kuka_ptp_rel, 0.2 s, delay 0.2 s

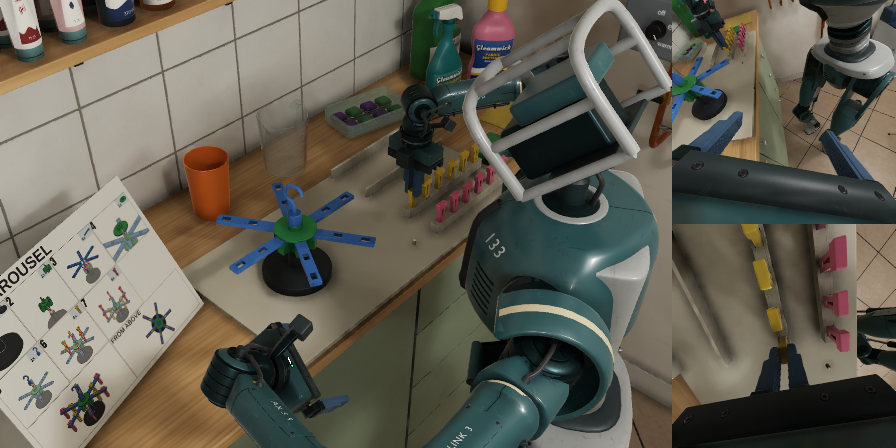R joints 86 99 -94 122 -93 84 143, 302 -436 80, -1 0 -100, -87 49 1, 11. L joints 104 66 -110 109 -32 74 -117, 348 173 185, -37 -71 -59, -65 66 -38, 110. Torso joints 448. Base. Camera 138 927 1091, 19 -75 -63, -97 -24 0

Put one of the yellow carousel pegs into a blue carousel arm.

R: PTP_REL {A1 2.48, A2 -3.97, A3 5.05, A4 -0.67, A5 3.80, A6 6.30, A7 3.48}
R: GRIP(0.3)
L: PTP_REL {A1 -0.02, A2 -0.05, A3 0.00, A4 -0.07, A5 0.02, A6 0.01, A7 -0.02}
